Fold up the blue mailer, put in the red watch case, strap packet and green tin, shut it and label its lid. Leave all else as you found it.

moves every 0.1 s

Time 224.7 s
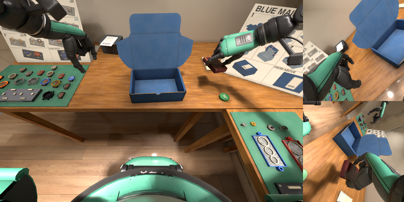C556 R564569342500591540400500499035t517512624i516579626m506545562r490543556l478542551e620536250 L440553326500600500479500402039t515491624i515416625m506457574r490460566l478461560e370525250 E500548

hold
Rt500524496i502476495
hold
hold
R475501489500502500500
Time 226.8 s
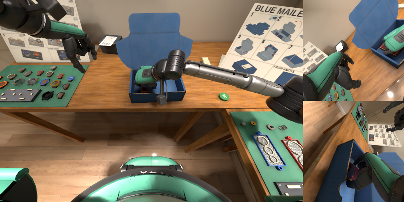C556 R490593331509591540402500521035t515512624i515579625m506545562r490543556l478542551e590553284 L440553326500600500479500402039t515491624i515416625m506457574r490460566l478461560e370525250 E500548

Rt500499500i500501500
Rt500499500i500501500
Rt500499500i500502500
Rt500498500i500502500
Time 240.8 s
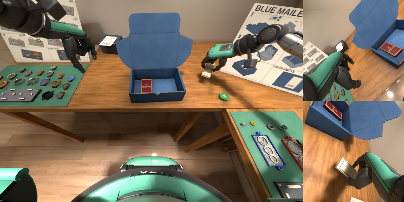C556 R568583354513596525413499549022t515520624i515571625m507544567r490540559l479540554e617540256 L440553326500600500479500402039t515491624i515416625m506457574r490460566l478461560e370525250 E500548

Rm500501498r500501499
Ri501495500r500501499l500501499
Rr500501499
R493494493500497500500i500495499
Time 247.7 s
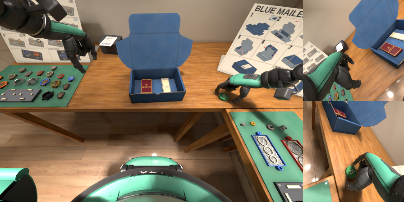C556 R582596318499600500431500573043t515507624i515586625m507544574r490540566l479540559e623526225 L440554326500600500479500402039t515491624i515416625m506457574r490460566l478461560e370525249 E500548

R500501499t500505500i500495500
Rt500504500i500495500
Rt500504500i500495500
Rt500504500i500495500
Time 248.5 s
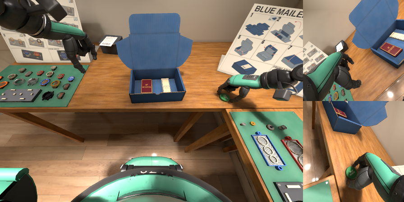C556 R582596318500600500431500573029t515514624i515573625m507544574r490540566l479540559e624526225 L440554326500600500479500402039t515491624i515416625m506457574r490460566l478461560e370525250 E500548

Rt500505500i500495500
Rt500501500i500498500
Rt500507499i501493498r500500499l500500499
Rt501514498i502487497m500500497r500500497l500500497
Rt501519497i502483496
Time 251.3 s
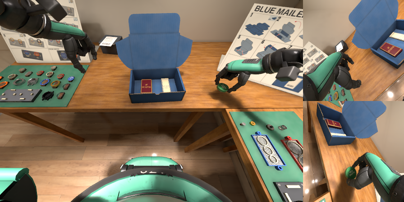C556 R568579321500600500437500578025t515517625i515569625m507545563r490543556l478542551e623528230 L440554326500600500479500402039t515491624i515416625m506457574r490460566l478461560e370525250 E500548

R434473513500516500500e493521553
R432483512500516501500e486523561
R431490511500516501500e477522568
R429497510500517501500e467522572
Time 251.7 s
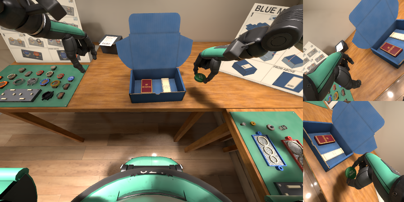C556 R541571326500600499456500590025t515517625i515569625m507545563r490543556l478542551e618537253 L440553326500600500479500402039t515491624i515416625m506457574r490460566l478461560e370525250 E500548

R428500510500516501500
R428502511500516501500
R431506510500515501500
R445523507500512500500
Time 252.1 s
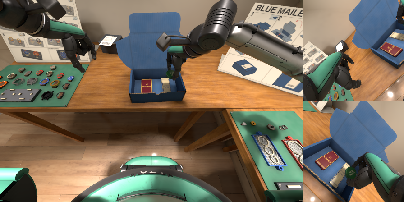C556 R513571331499600500476500597025t515517625i515569625m507545563r490543556l478542551e598543280 L440553325500600500479500402039t515491624i515416625m506457574r490460566l478461560e370525250 E500548

R464543504500508500500e468518520
R483551502500504500500e487519504
R495546501
R501535500
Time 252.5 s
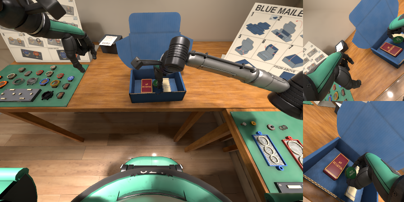C556 R503586332500600500484500599025t515517625i515569625m507545563r490543556l478542551e590550285 L440553325500600500479500402039t515491624i515416625m506457574r490460566l478461560e370525250 E500548

R502524500t501514498i501487497
R501511500t500505499i500496499
R500504500t500499500i500501500
Rt500499500i501501500
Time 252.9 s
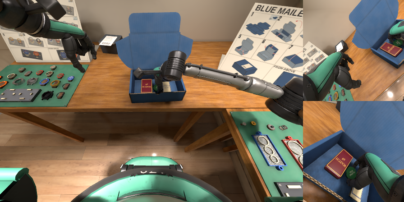C556 R503595332500600500483500599027t515516624i515571625m507545563r490543556l478542551e590553284 L440553325500600500479500402039t515491624i515416625m506457574r490460566l478461560e370525250 E500548

Rt500498500i501501500
Rt500498500i500502500
Rt500495500i500507500m500500502r500499501l500499501
Rt500497500i500507500m500499506r500499502
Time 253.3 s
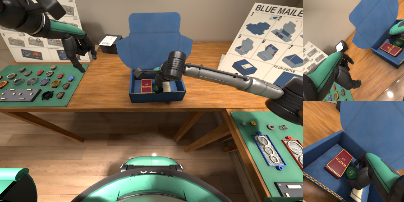C556 R503595332500600500483500599032t515513625i515574626m507545563r490543556l478542551e590553284 L440553325500600500479500402039t515491624i515416625m506457574r490460566l478461560e370525250 E500548

Rt500499500m500498507r500498506l500499504
Rt500502500m500499507r500499504l501498506
Rm500500505r500499507
Rt500502500l500500503
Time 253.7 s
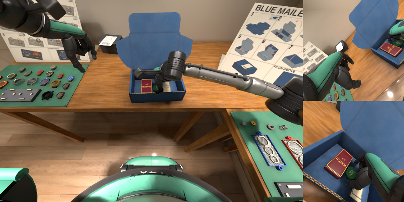C556 R503595332500600500483500599034t515512625i515579626m507543571r490541561l478540556e590553284 L440553325500600500479500402039t515491624i515416625m506457574r490460566l478461560e370525250 E500548

Rm499500502r500499503l500500502
Rr500500502
Rm500500501r500500501
Rl501500501
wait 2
R500484499
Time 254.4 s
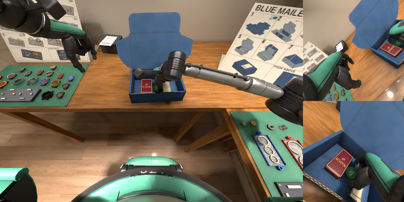C556 R503595332500600500483500599033t515514625i515579625m506543574r490540566l479540559e590553284 L440553325500600500479500402039t515491624i515416625m506457574r490460566l478461560e370525250 E500548

R500466498t500498500i500503500
R501446496t500492500i500509500e499477508
R503438489500501500500t500491500i500509500e499473508
R508439474500503500500e503474504
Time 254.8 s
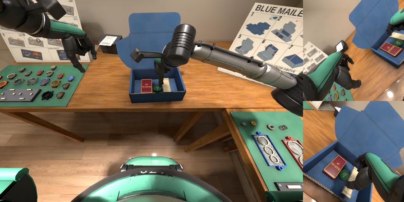C556 R504576331500600500484499599043t515507625i515587626m506543574r490540566l479540559e590546286 L440553326500600500479500402039t515491624i515416625m506457574r490460566l478461560e370525249 E500548

R511450461499505500500e505480501
R509471469
R504489486
R501499498
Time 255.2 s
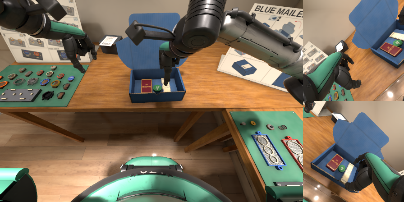C556 R507563320499600500489500599047t515504624i515589626m506543574r490540566l479540559e591541287 L440553326500600500479500402039t515491624i515416625m506457574r490460566l478461560e370525250 E500548

hold
hold
R500500499
L500496499
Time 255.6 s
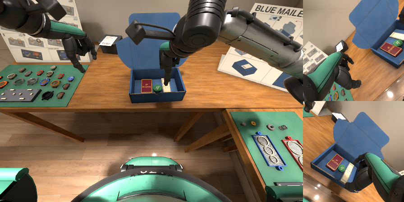C556 R507563320499600500489500599047t515504624i515589626m506543574r490540566l479540559e591541286 L440553326500600500479500402039t515491624i515416625m506457574r490460566l478461560e370525250 E500548

R500501500e501496498 L500494499e501499501
Re501493496 L500491500e501497501
Re502491494 L500488500e501494500
Re502491493 L500486499e501491500
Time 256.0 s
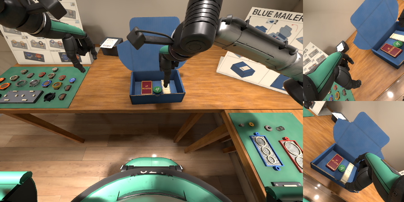C555 R507565321500600500489500599047t515504624i515589626m506543574r490540566l479540559e592541286 L440553326500600500479500402039t515491624i515416625m506457574r490460566l478461560e371526251 E500548

Re502490492 L500484499e501489499
Re502488491 L500483500e502486499
R500501500e502486491 L500481500e502484499
Re502486491 L500479500e502484499
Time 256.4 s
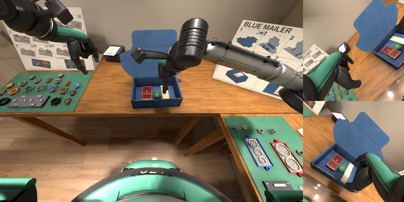C553 R507574324500600500489500599047t515504624i515589626m506543574r490540566l479540559e593545286 L440554330500600500479500402039t515491624i515416625m506457574r490460566l478461560e371530254 E500548

R500501500e501487491 L500478500e502485500
Re501486491 L500478500e502483500
Re501485492 L501477500e502482500
Re501486493 L500477500e502484500
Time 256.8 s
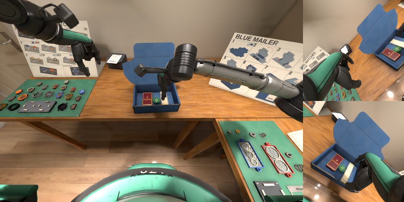C551 R507584327500600500489500599047t515504624i515589626m506543574r490540566l479540559e593548286 L440554333500600500479500402039t515491624i515416625m506457574r490460566l478461560e372533257 E500548

R500500500e500487493 L500479500e502486500
Re500486493 L500479500e502485500
Re500485493 L500479500e502483500
R500500500e500485494 L500479500e502484500
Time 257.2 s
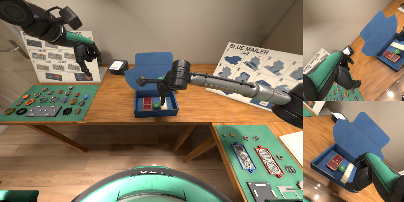C550 R507593330500600500489500599047t515504625i515589626m506543574r490540566l479540559e594552286 L440555335500600500479500402039t515491624i515416625m506457574r490460566l478461560e373535260 E500548

Re499486494 L500480500e502485500
R500499500e499485494 L500482500e502484499
Re499484494 L500484500e501483498
Re499486495 L500487500e501486498
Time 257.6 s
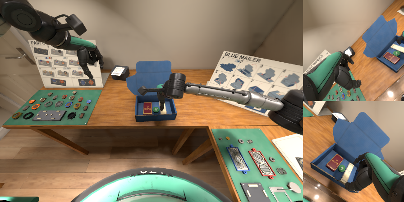C549 R507602332500600500488500599047t515504625i515589626m506543574r490540566l479540559e593555285 L440556337500600500479500402039t515491624i515416625m506457574r490460566l478461560e374538262 E500548

R500500500e499490497 L500489500e501491500
Re499494498 L500492500e502496501
L500494500
L500496501
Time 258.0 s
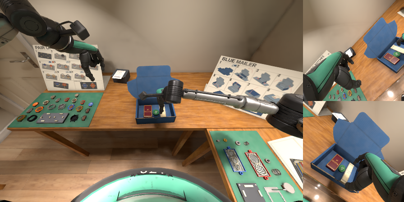C549 R507607333500600500488500599047t515504624i515589626m506543574r490540566l479540559e593557285 L440558338500600500479500402039t515491624i515416625m506457574r490460566l478461560e374541263 E500548

L500498500
hold
hold
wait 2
Lt500502501i501496501m500500504r500500501
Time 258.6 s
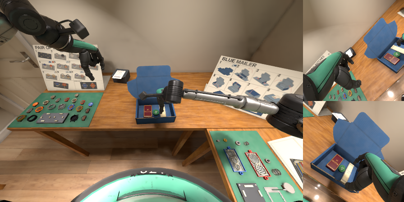C549 R507607333500600500488500599047t515504625i515589626m506543574r490540566l479540559e593557285 L440558338500600500479500402039t515491624i515416625m506457574r490460566l478461560e374540263 E500548

Lt500509501i502489501m499497520r499501514l501502505
Lt500516500i504487501m498477542r498489539l501500525
Lt501517498i505484498m498445543r496455552l497476545
Lt501512498m499448527r498440538l492441538
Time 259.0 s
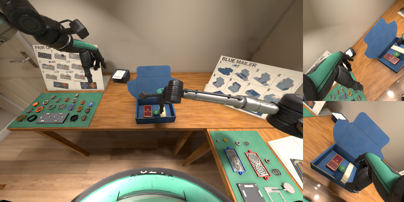C549 R507607333500600500488500599047t515504625i515589626m506543574r490540566l479540559e593557285 L440558338500600500479500402076t515506625i519400626m504432619r488447609l479459589e374540263 E500548

Lm500467506r500452514l493439514
Lm500484500r501475500l497465497
Lr500488498l500486494
Ll500494497
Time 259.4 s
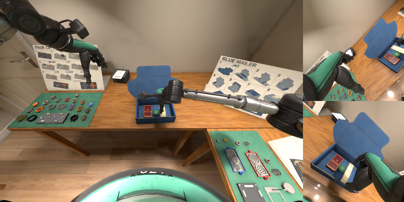C549 R507607333500600500488500599047t515504624i515589626m506543574r490540566l479540559e593557285 L440557338500600500479500402096t515512623i521396625m504396626r488397623l472400605e374540263 E500548

Rt500499500i500502500m500500502
Rt500494500i502507500m499503517r500498509l500499502
Rt500489500i504513500m498522541r499507535l502496519
Rt500486499i505513499m498544544r495538553l498516543
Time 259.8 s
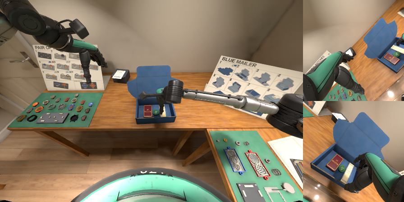C549 R507607333500600500488500599059t515498625i517597626m505547597r490538581l480537566e593557285 L440557338500600500479500402096t515512623i521396625m504394626r487393622l472396602e374540263 E500548

Rt500490499i504508499m499553530r498562542l493552543
Ri502503499m500539510r499556517l491560522
Rm500521500r501526502l495545498
Rt500499500m500509499r500511498l500517495
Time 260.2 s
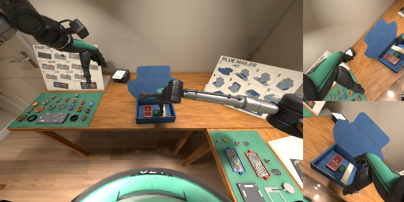C549 R507607333500600500488500599096t515489623i521603625m504603626r488602623l472596606e593557285 L440557338500600500479500402096t515512623i521396625m504394626r487393622l472396602e374540263 E500548

Rl501507497
Ri500503499l500504498
hold
hold
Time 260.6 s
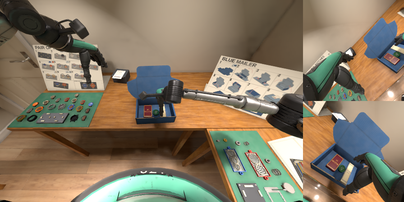C549 R507607333500600500488500599096t515488623i521605624m504606625r487606622l472604603e593557285 L440557338500600500479500402096t515512623i521396625m504394626r487393622l472396602e374540263 E500548

hold
R503520486t500505501i500494501m500494500r500495500l500496502 L524503505500496500500t500490502i500505501m500506500r500506500l500504502
R505536474501501499500t500510501i500488501m500489500r500489500l501491504 L548507509500492500500t500484502i500511501m500511500r500511500l500508504
R505532477t500512501i500489501m500488500r500488500 L564509512500491500500t500485501m500511500r500512500l500507504
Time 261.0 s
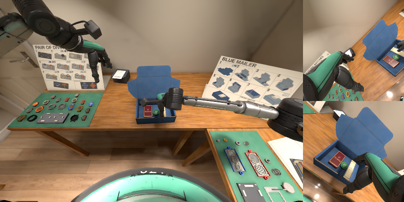C548 R508614328500600500489500599091t515493624i521598627m504600625r487600622l472599605e595560283 L449559340500600499484500401087t516503625i521403627m504400626r487399622l472400604e380543272 E500548

Rt500513500i500493499m500488500r500488500l500496502e502502496 L565508513500490500500t499490500i500506499m500511500r500512500l500505502
R501502499t500512500i500492499m500488500r500488500l500494503 L562508515501491500500t499491500i500507499m500511500r500512500l501506503
Rt500512500i500490500m500488500r500488500l500489503 L558508518501491500500t500489500i500509500m500512500r500512500l501508503
Rt500512500i500489500m500488500r500488500l500485502 L549508529501493500500t500489500i500510500m500512500r500512500l500512502
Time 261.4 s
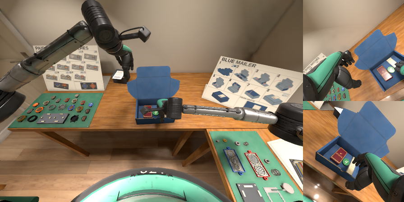C549 R508618325500600501489499599064t515507624i521588625m504586625r487586622l472593608e594562281 L470562345500600500495500400064t515491625i521412626m504413626r488413622l472407608e398546290 E500548

R500499500t500510500i500489500m500493500r500495500l500487500 L541506541501495500500t500492500i500510500m500511500r500506500l500514501
Rt500502500i500496500m500495500r500495500l500496500 L530504552t500499500i500509500m500505500r500505500l500510500
Rt500502500i500496500m500496500l500498500 L522503558t500498500m500503500r500504500l500504500
Rm500499500r500497500 L516502561501500500500t500495499i500503499m500503499r500503500
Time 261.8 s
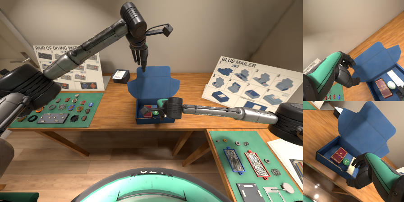C548 R509618325501600501489499599044t515517625i521577626m504576625r487576622l472579609e595561282 L487565365500600499501499400043t515483625i521425626m504424626r488424622l473422609e417544300 E500548

Rt500509499i500494499m500498499l500498500 L513502557t500499500m500501500l500501500
Rt500501500i500498500m500499500 L507502537t500500499
Rt500499500i500501500 L502500516t500501500i500499500
Ri500502500
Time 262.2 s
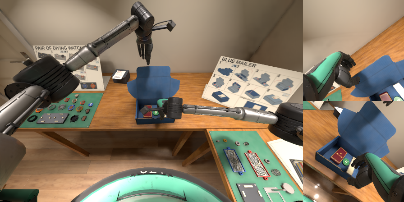C549 R508618325500600501489500599039t515520624i521573625m504574625r487575622l472577609e594561281 L491565381499600499501499400040t515481624i521426625m504425626r488425622l473423609e429541303 E500548

Rt500499500
hold
hold
hold
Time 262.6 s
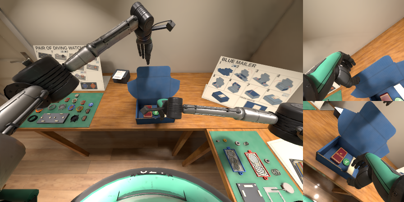C548 R509618325500600501489499599040t515519624i521574625m504574625r487575622l472577609e595561282 L491565381500600500501500400040t515481624i521426625m504425626r488425622l473423609e429542303 E500548

R500502500t500503500i500498500m500497500r500497500l500498500
R500511500t500505500i500496500m500495500r500495500l500496500 L500500499
R499521499i500496500m500495500r500495500l500496500 L500503499t500497500i500502501m500503500r500503500l500502500
R500527499t500504500i500496500m500496500r500496500l500495500 L500516496t500495500i500504501m500505500r500505500l500504500
